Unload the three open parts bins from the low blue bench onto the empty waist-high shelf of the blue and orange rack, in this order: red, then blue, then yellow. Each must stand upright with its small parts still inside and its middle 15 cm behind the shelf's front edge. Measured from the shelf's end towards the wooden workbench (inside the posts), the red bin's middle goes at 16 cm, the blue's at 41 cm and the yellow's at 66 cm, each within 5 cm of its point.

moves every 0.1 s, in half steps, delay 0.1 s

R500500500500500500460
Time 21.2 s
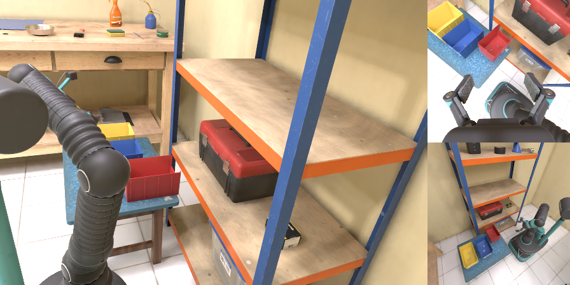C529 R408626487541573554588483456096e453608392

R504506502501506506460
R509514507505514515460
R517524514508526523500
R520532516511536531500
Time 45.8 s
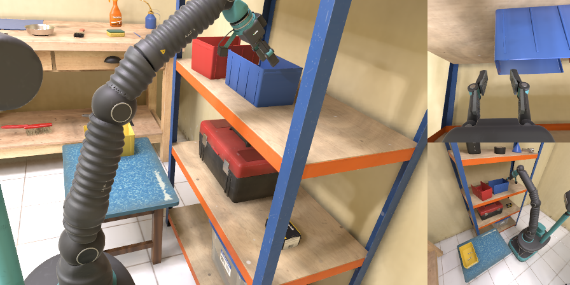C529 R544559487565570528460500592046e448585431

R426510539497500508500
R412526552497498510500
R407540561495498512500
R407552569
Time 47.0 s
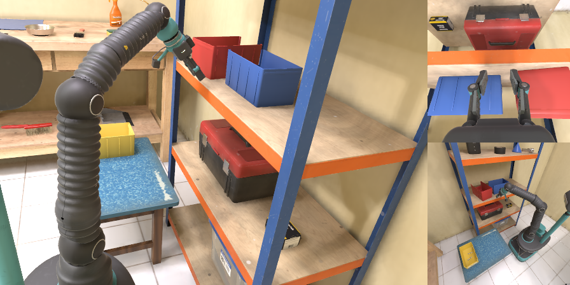C529 R491592527558578526459500591046e429582427

R423574569
R425576569502498500500
R427576569
R427578569
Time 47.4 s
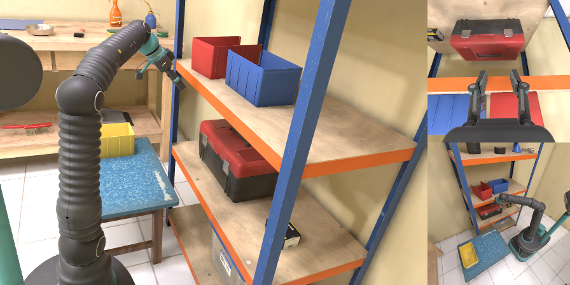C529 R474608542558577527458500591046e428583433

R427580569500496500500
R425578569
R425578567
R425578567502498500500
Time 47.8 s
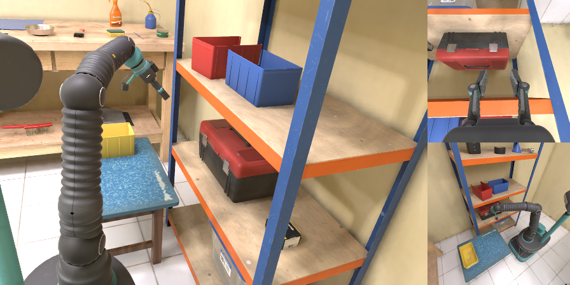C529 R458625556558577527457501590046e426585444

R423578565502496500500
R421578562
R421578562500496500500
R421578562500496498500
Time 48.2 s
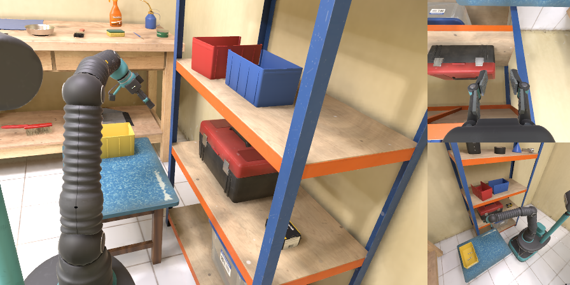C529 R442641570558576529455500589046e421590458

R420578560502496498500
R418578558
R416578558502498500500
R416578556
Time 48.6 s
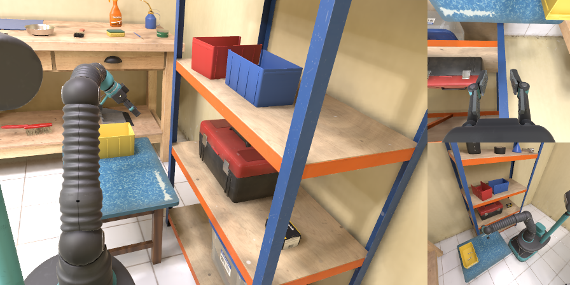C529 R424658582558575530454500589046e413599472

R414578552
R415578550500500498500
R413578548
R415576544502502498500
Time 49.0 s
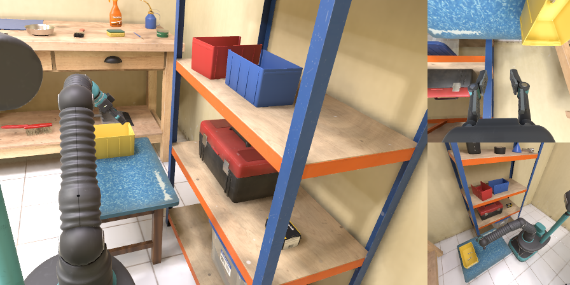C529 R406675593559575530454501589046e402612486

R422570538502504498500
R428564535502504498500
R437554528502504500500
R447546523502504500500
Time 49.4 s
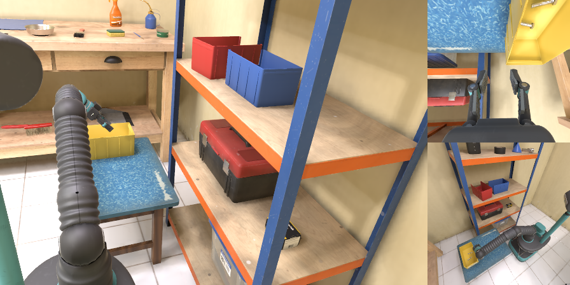C529 R390688600561574529457500590046e392628496

R456538518
R467532513500502498500
R475522510
R485512505
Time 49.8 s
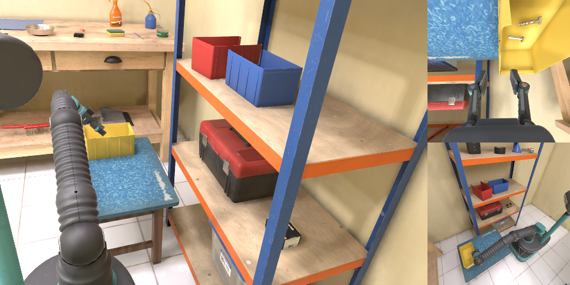C529 R383695603562573528459501591046e387638501

R496502502
hold
hold
R508516503500502500500
R515534508
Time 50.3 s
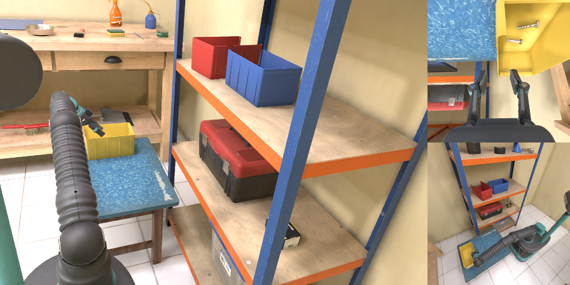C529 R382696604562573528459500591046e387639501

R521548510
R521548508
R519548508500502500500
R519542508502502500478
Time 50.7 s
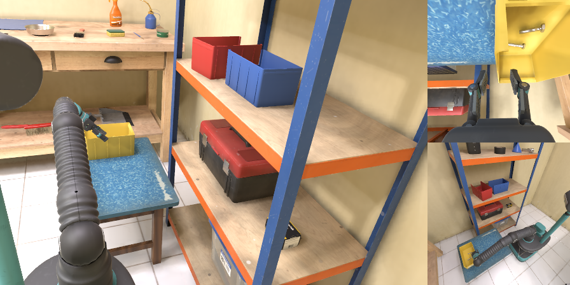C529 R386706605563573527459501591046e388643504

R516534506
R512526503
R506514503
hold
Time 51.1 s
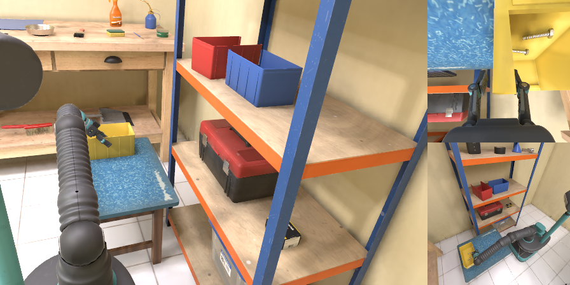C529 R389712607563573527460500592042e389645505

hold
R500500500500500500476
hold
hold
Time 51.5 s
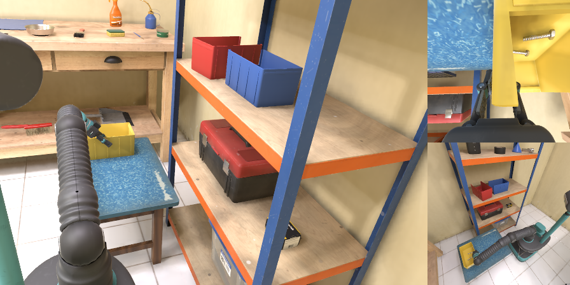C529 R389713607563573527460500592008e389645505

hold
R500494500
R500476500
R500452500
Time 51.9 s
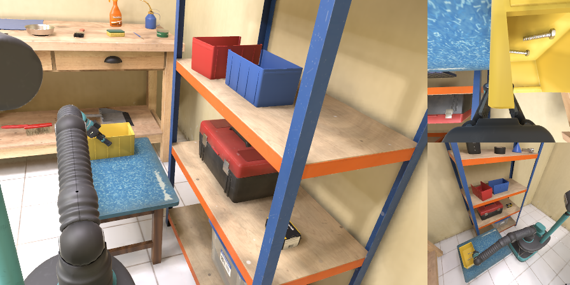C529 R389712607563573527460500592002e389644505

R500434500
R498426500
R498432500
R500444500
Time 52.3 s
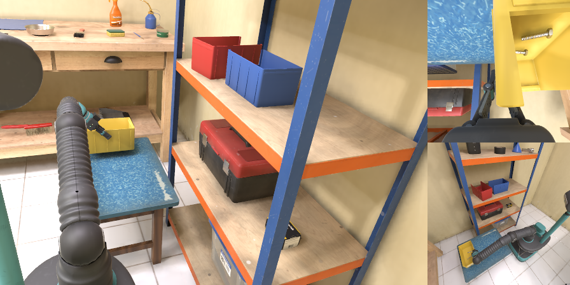C529 R389699607563573527460501592002e390640503

R500470500
hold
hold
hold
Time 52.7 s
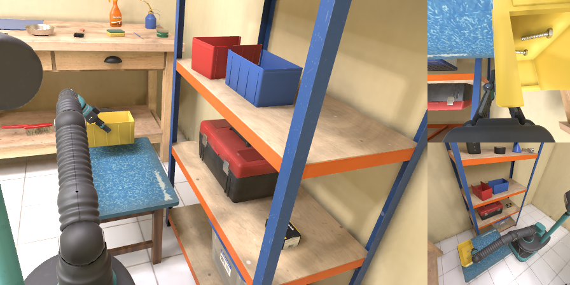C529 R389694607563573527460501592002e390639503

hold
R509480491
R522460480504498500500
R533438469
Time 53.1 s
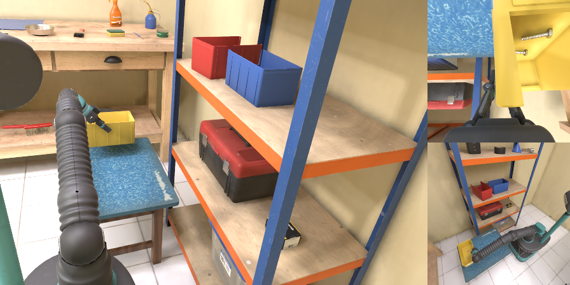C529 R392690605563573527459500591002e392634500

R540430460502498500500
R549418451502498500500
R554408443502496500500
R555404437
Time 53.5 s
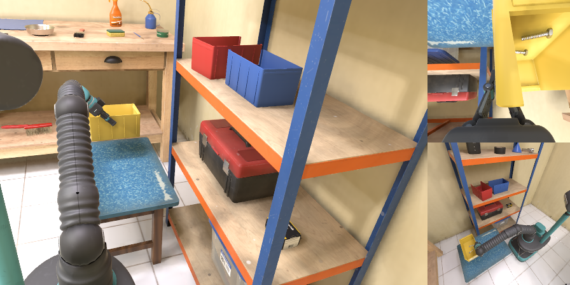C529 R402674595562573529457500590002e399616489

R555406435502498500500
R557408433502498500500
R557406433
R555406433
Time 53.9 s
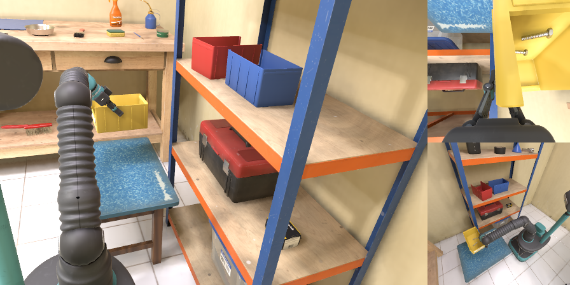C529 R413655581561573531455500589002e408600472

R555408431502500500500
R553410429
R554410427
R554410427
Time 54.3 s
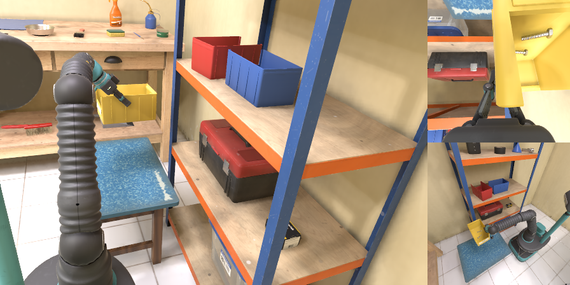C529 R425636566561573531455500589002e416590455

R552410427
R550412427
R550412425
R550412423502502498500
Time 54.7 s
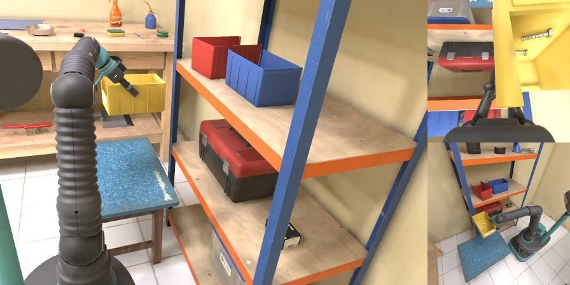C529 R436618550561573531455500589002e421584438

R548412420
R546414420502502500500
R546414418
R544414418
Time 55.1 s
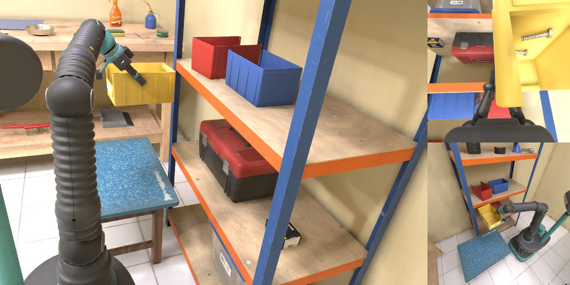C529 R446600533561574530455500590002e425582423

R547414416
R548418418502502498500
R551420417
R555424417
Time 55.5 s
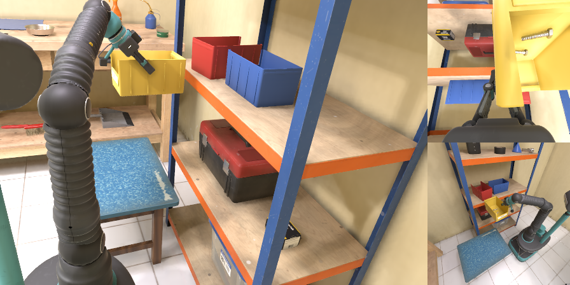C529 R457583515561573530456501590002e426582411

R561426418504502500500
R568432420
R576436421502504498500
R582444424
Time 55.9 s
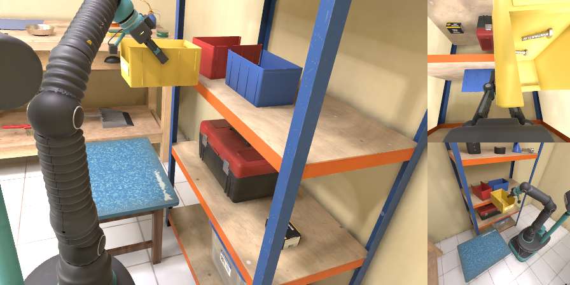C529 R471569498561574529457500590002e424583403

R586450426502504498500
R590456423
R590464421502504498500
R583470418502506498500
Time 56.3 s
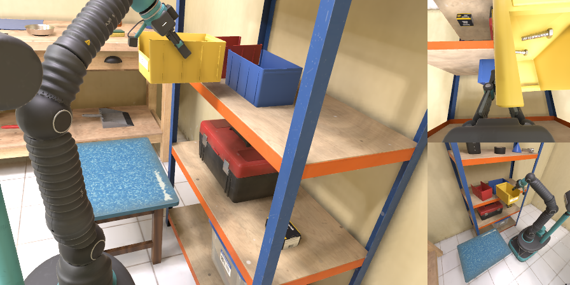C529 R490560482561574529458500591002e419583403

R573478415502506498500
R561484410502506498500
R552488405
R544494404502506498500
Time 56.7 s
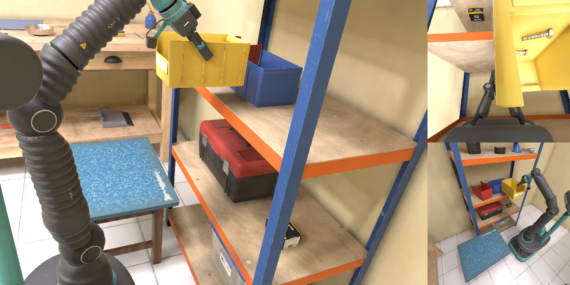C529 R503557463562573527460500592002e413583406

R540498403
R540502403500506500500
R541504408
R547506416502506500500
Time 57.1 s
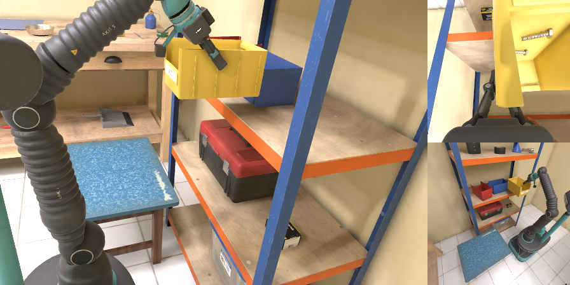C529 R511557442563573525463500593002e409583412

R551506431
R560506448
R566506464
R579510478500502500500
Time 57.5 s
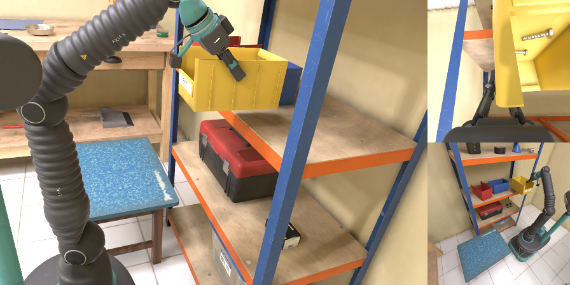C529 R524559430563573524464500593002e416582417

R593512491
R608516505
R615518520502498498500
R613520531
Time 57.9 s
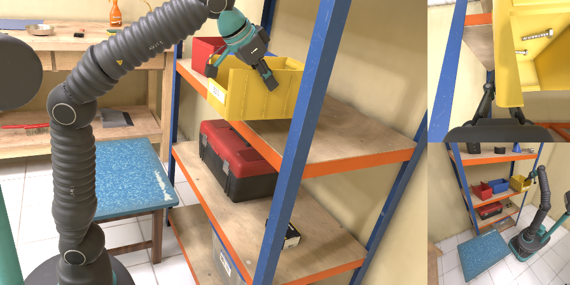C529 R545562431564574524465501594002e435582417

R605524539504496498500
R595526540
R581526536502496500500
R567526535502496500500
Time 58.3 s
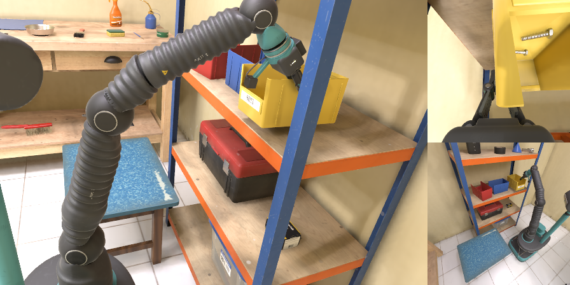C529 R566568439563573525463500593002e454586419

R554526527502496498500
R538526522
R523526512502498500500
R511522507500498500540
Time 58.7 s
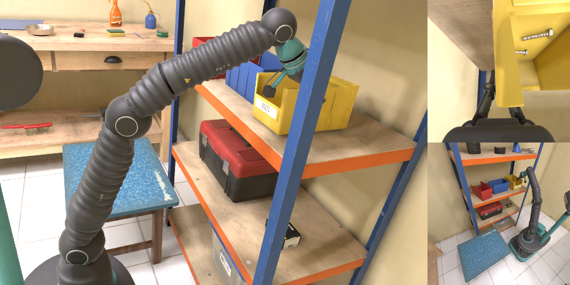C529 R575574444563573527461500592002e460587420

R504512502
R500504502500500500500
hold
hold
